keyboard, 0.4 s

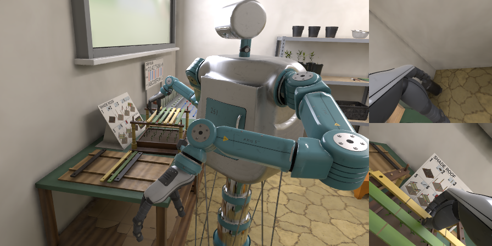R -173 453 1545, 0 100 -1, -99 0 15, 13, tips 14 33 126, 22 61 127, 4 61 126. L -43 404 487, 0 100 0, 80 0 60, 96, tips 15 12 123, 21 -106 124, 4 -106 125. Base. Camera 1456, 1 32 95, 100 -3 0

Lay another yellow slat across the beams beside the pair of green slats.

R> z5 thumb 0 -13 3 index 0 8 2 middle 0 9 3
